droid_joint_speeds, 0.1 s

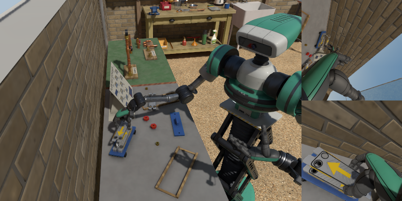R joints 27 24 0 84 -3 -82 45, 561 -434 123, 4 1 -100, 64 -76 1, 51, tips 15 13 124, 24 79 125, 7 79 126, -10 43 56, -22 42 51. L joints -9 32 20 124 130 -55 92, 395 210 448, 9 -64 77, -62 57 54, 96, tips 15 12 123, 21 -106 124, 4 -106 125, -13 -107 122, -28 -104 102. Torso joints 383. Base. Camera 1022 481 1028, -48 -66 -58, -80 60 -2

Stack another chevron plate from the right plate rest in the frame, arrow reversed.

[0.01, -0.02, -0.01, -0.05, -0.02, 0.04, 0.02, 0.62, 0.000, 0.000, 0.000, 0.000, 0.000, 0.000, 0.000, 0.000, 0.000, 0.000, 0.000, 0.000, 0.000, 0.000, 0.000, 0.01, 0.00, -0.01, -0.01, 0.00, 0.00, 0.00, 0.00, 0.000, 0.000, 0.000, 0.000, 0.000, 0.000, 0.000, 0.000, 0.000, 0.000, 0.000, 0.000, 0.000, 0.000, 0.000, 0.000, 0.000, 0.000, 0.00]
